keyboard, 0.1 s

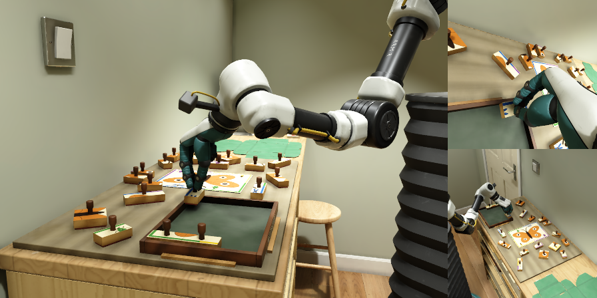R -54 206 729, -5 100 4, -64 -6 77, 2, tips 15 38 124, 23 52 125, 6 58 125, -10 43 56, -22 41 51. Base. Camera 277, 0 19 98, 100 -1 0

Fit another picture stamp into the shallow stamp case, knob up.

> f2 w1 x2
